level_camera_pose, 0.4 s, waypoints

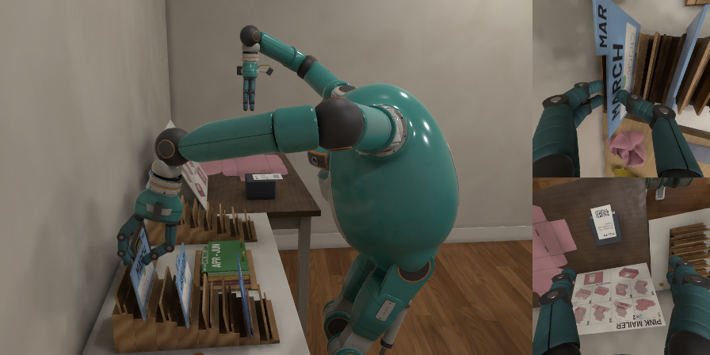R -57 209 1658, -1 100 0, -2 0 -100, 126, tips 0 -75 146, 12 74 147, -12 74 147. L -235 410 822, -28 96 -3, 95 29 11, 17, tips 0 2 142, 12 -32 147, -12 -32 147. Base. Camera 576, 0 28 96, 100 -1 0
R486552665499600500498500400126t500500500i500500500m500500500 L441602456472596497595529511017t500500500i500500500m500500500 B500500500

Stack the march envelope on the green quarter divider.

R486552665500600500497500400126 L441602455472596497595529511000t500495497i500517502m500517502
